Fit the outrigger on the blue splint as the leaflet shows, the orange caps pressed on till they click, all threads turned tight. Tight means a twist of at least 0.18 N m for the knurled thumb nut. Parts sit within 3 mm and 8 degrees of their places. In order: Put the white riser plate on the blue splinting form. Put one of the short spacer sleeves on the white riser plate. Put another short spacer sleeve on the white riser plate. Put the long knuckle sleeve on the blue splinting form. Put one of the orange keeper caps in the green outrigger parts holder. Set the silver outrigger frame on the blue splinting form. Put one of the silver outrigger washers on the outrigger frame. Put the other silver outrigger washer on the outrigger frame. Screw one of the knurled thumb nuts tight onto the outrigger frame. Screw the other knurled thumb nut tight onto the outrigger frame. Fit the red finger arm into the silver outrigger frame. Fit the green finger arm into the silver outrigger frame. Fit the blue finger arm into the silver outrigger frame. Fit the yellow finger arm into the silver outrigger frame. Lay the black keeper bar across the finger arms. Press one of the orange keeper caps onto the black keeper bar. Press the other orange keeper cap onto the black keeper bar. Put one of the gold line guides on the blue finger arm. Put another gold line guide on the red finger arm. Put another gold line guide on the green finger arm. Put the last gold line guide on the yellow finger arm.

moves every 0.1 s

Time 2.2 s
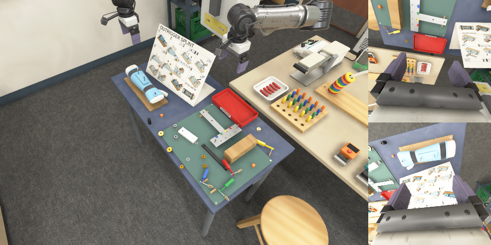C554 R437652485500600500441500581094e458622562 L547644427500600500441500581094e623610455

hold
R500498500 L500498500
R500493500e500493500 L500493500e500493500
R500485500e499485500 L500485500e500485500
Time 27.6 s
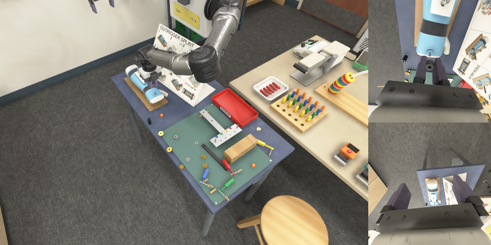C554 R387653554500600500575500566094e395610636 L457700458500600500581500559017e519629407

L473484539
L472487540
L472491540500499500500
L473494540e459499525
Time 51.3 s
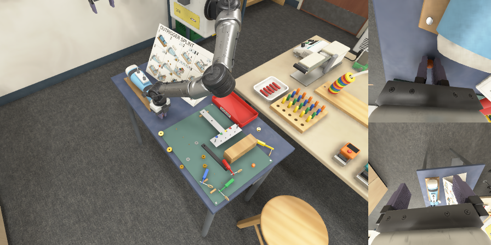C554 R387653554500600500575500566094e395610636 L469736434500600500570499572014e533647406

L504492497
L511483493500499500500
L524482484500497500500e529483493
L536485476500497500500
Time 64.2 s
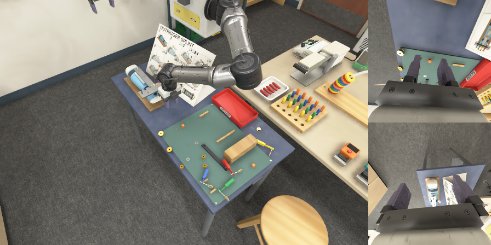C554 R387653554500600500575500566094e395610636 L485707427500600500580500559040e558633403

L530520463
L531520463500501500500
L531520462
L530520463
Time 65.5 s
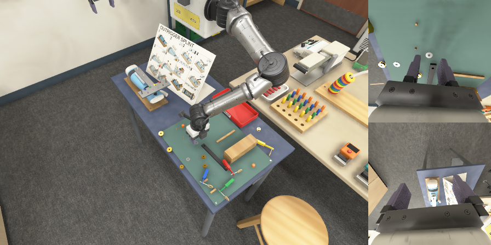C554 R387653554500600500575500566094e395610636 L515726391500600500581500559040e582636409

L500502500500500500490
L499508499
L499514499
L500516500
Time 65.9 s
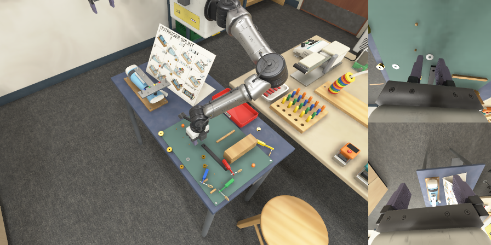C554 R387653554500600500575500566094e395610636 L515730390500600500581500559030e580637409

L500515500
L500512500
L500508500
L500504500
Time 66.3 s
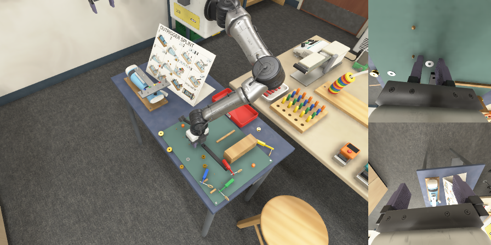C554 R387653554500600500575500566094e395610636 L515735391500600500581500559030e578639408

hold
hold
L500502500500500500470
hold
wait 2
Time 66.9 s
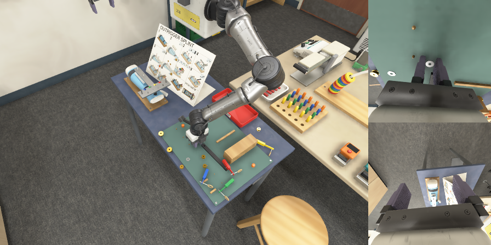C554 R387653554500600500575500566094e395610636 L515735390500600500581500559017e578639408

hold
hold
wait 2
L499492503
L496482507
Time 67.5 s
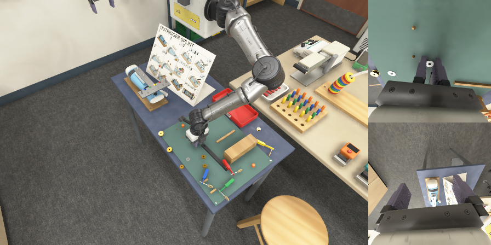C554 R387653554500600500575500566094e395610636 L515734391500600500581500559016e579639408

L486475517
L477473528
L471474536e488493496
L469477539e481494494
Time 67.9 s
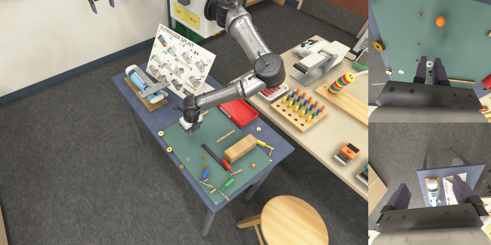C554 R387653554500600500575500566094e395610636 L506722402500600500581500559016e577636407

L469478539e475495493
L470478539e474498494
L470477539e472496494
L469479539
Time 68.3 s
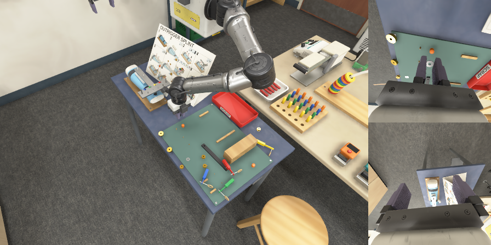C554 R387653554500600500575500566094e395609636 L492712419500600500581500559016e566634404

L469479538
L469478538
L469478539500499500500
L469479540
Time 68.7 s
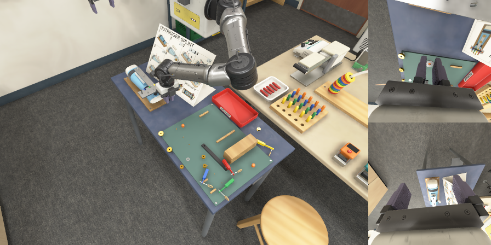C554 R387653554500600500575500566094e395610636 L479703436500600500581500559016e549633403

L468481540e451492503
L468485540
L468489542
L467493543
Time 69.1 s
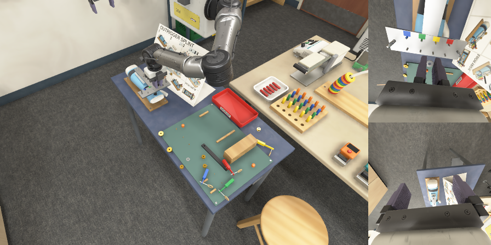C554 R387653554500600500575500566094e395610636 L464696453500600500580500559016e527631405

L466496543
L466498543e448502521
L466499543e449501525
L467500542e452503528
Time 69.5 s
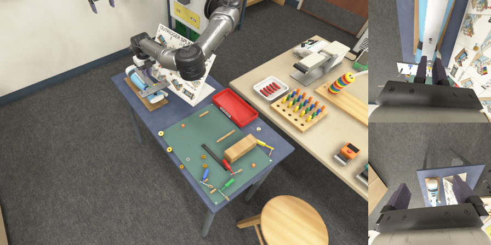C554 R387653554500600500575500566094e395609636 L449695472500600500580500559016e504632414

L468500541e456503529
L471500537
L477500529
L484500520
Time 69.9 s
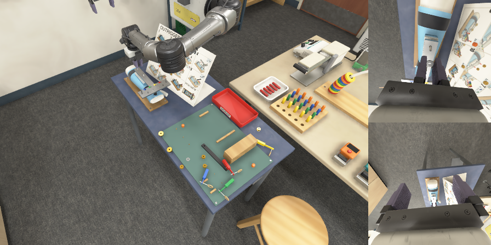C554 R387653554500600500575500566094e395610636 L436695488500600500580500559016e487633426

L492500509
hold
hold
L501500500
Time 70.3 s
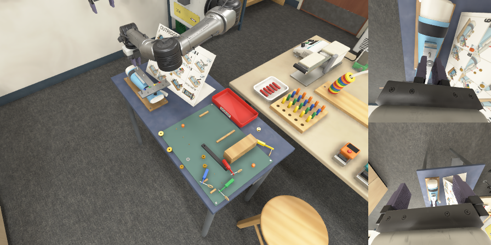C554 R387653554500600500575500566094e395610636 L434695490500600500580500559016e485634428

hold
L500504500
L500511499
L500514500
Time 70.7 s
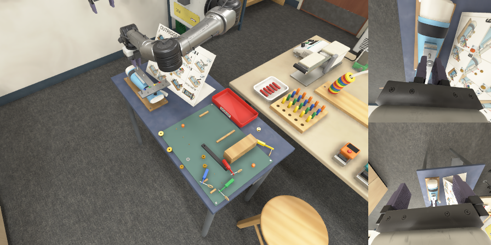C554 R387653554500600500575500566094e395610636 L434697490500600500580500559016e485635428

L500512500
L500509500
L500510500
L500510500
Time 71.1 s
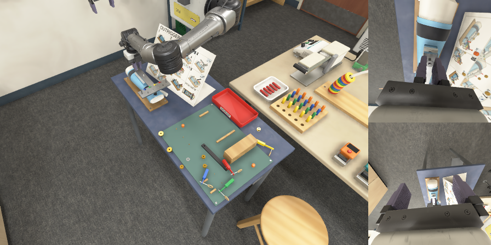C554 R387653554500600500575500566094e395610636 L434702490500600500580500559016e485638428

L500509500
L500506500
hold
hold
L500500500500500500510
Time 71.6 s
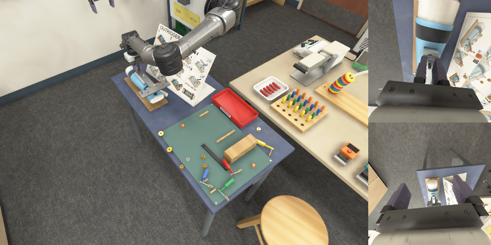C554 R387653554500600500575500566094e395610636 L434704490500600500580500559016e485640428

L500500500500500500508
hold
hold
hold
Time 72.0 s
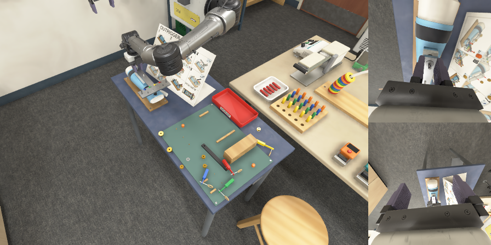C554 R387653554500600500575500566094e395610636 L434704490500600500581500559024e485640428

hold
hold
hold
L501490499500500500506
L503479496
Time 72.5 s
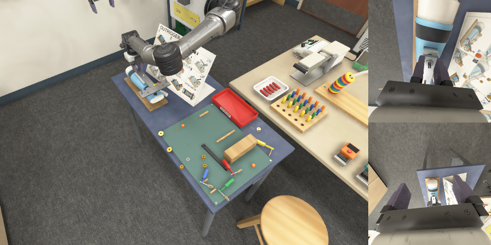C554 R387653554500600500575500566094e395610636 L434703490500600500580500559024e485639428

L509476482e513481486
L518480468
L524488457
L527497453
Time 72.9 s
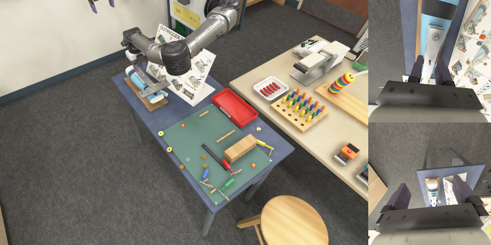C554 R387653554500600500575500566094e395610636 L441694478500600500580500559030e496632419

L527501453
L526502453e546496476
L526503452e547496479
L527504452e546496483
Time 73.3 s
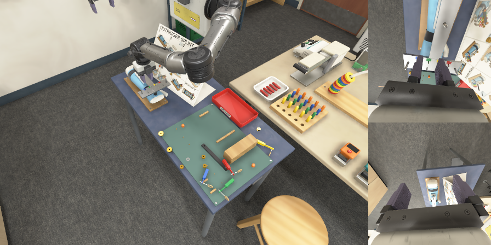C554 R387653554500600500575500566094e395609636 L453695457500600500581500559030e517631408

L527506454
L526509454
L526513453
L526515454
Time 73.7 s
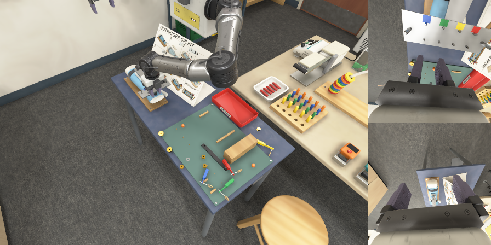C554 R387653554500600500575500566094e395609636 L465699437500600500581500559030e537632403

L525516455
L525517455e533503499
L525518455e531501500
L525518455
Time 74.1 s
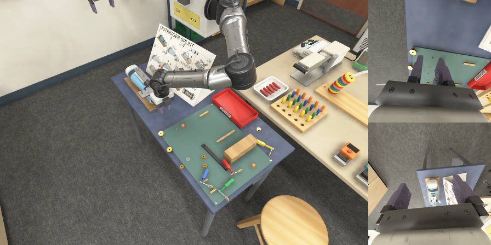C554 R387653554500600500575500566094e395610636 L477706417500600500581500559030e553633403

L525518456
L525518456
L525518455
L525518455500501500500
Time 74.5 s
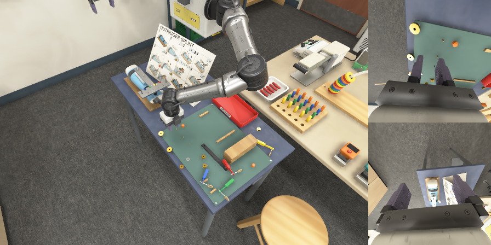C554 R387653554500600500575500566094e395609636 L488715397500600500581500559030e563636404

L525518456e511504502
L524518456e506502501
L523517457
L522516459
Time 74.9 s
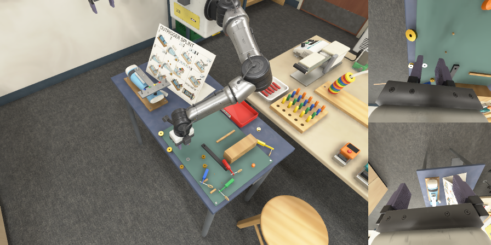C554 R387653554500600500575500566094e395610636 L499722378500600501581500559030e566638405

L518513469
L512508480
L505504490
hold
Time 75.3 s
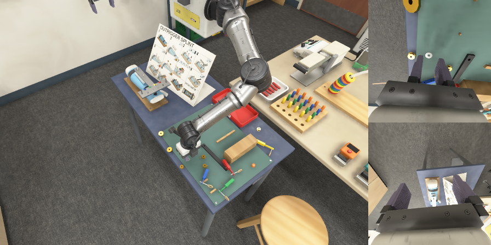C554 R387653554500600500575500566094e395610636 L505727368500600500581500559030e566640405

hold
hold
L500507500
L500514500
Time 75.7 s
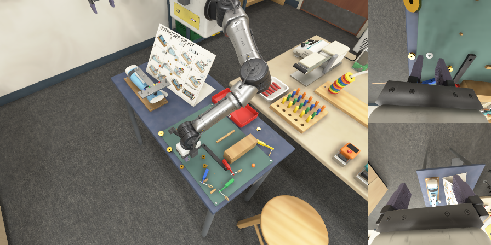C554 R387653554500600500575500566094e395610636 L505728368500600500581500559030e566641405

L500517500
L499515500
L500512500
L500508500
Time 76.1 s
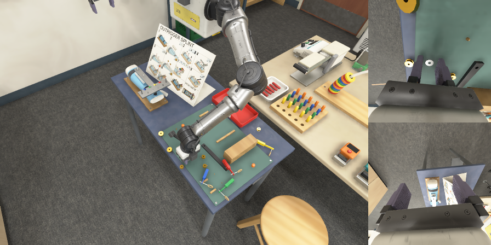C554 R387653554500600500575500566094e395610636 L505734368500600500581500559030e563644405

L500504500
hold
hold
L500502500500500500470
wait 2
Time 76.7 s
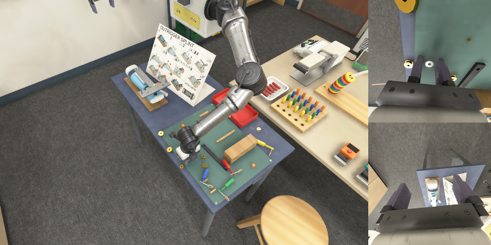C554 R387653554500600500575500566094e395610636 L505735368500600500581500559027e563644405

hold
hold
hold
hold
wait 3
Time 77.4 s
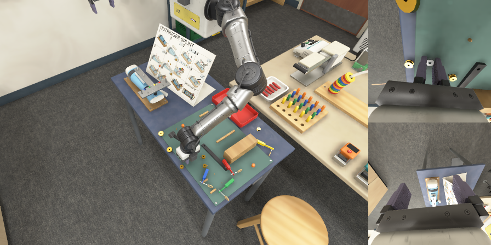C554 R387653554500600500575500566094e395610636 L505735368500600500581500559016e563644405

L499493504
L496484510
L489478521e504486498
L482477532
